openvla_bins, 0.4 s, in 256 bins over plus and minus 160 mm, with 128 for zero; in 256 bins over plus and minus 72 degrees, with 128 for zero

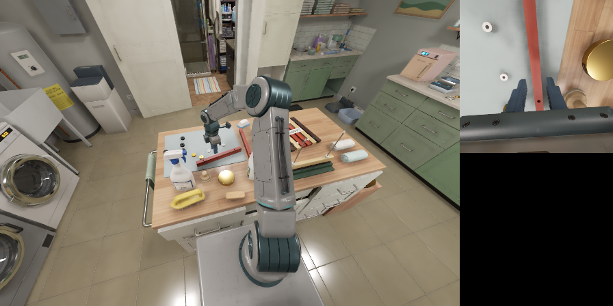R -88 -21 862, 1 67 74, 43 67 -61, 30. Base. Head -14 48. Camera 725, 0 -67 -74

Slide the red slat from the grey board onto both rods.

128 145 147 128 128 128 70 128 128 128 128 128
